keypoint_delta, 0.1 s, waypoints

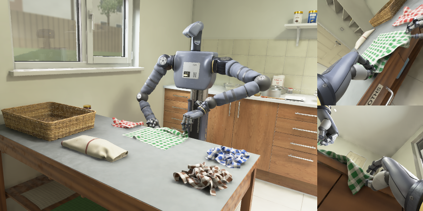R -23 471 1504, -25 10 -96, -2 -99 -10, 20, tips 16 29 124, 23 65 125, 6 64 125, -10 40 66, -21 39 59. L 173 421 1356, -28 95 -13, 86 31 41, 0, tips 14 -45 124, 24 -48 125, 6 -51 125, -10 -43 56, -22 -42 51. Base. Camera 463, 1 21 98, 100 -4 0

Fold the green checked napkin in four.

R500495500500480497501521502t501521493i499489497m500490496r500500497l500500498 L500499500t507463478i493518491m497519488r500500500l500500500 B500500500
